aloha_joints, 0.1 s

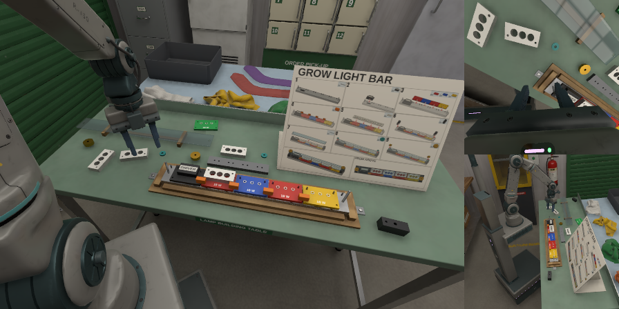R joints 13 12 -14 128 -2 47 -28, 356 -167 107, -15 -1 -99, 3 -100 1, 52. Torso joints 496. Base. Camera -132 -162 509, 62 -35 -71, -48 -88 1
[0.234, 0.207, -0.251, 2.240, -0.037, 0.826, -0.486, 0.48, 0.496, 0.000, 0.000, 0.000]

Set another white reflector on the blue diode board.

[0.128, 0.241, -0.229, 2.200, 0.057, 0.800, -0.153, 0.48, 0.496, 0.000, 0.000, 0.000]
